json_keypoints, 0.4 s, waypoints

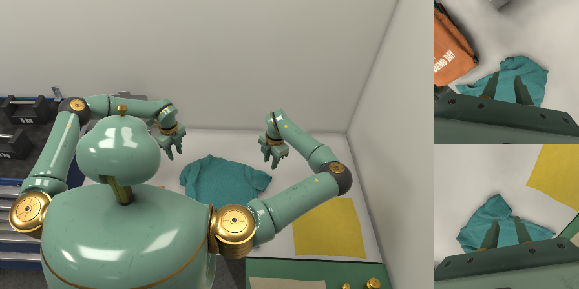R 494 -360 162, -1 0 -100, -78 -63 0, 33. L 508 7 158, -5 -8 -100, 80 -59 1, 33. Base. Camera -321 -246 1131, 67 7 -74, 10 -100 -1
{"right": {"points": [494.8, -360.6, 281.8, 514.5, -343.4, 161.7, 473.3, -376.6, 161.9]}, "left": {"points": [514.3, 16.0, 277.5, 529.9, -9.3, 158.2, 486.9, 22.5, 157.8]}, "base": [0.0, 0.0, 0.000]}

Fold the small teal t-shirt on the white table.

{"right": {"points": [492.1, -348.3, 262.7, 515.1, -333.0, 143.0, 477.4, -370.2, 142.7]}, "left": {"points": [492.1, -1.4, 260.1, 506.9, -24.4, 140.6, 479.4, 17.9, 139.7]}, "base": [0.1, 0.0, 0.000]}
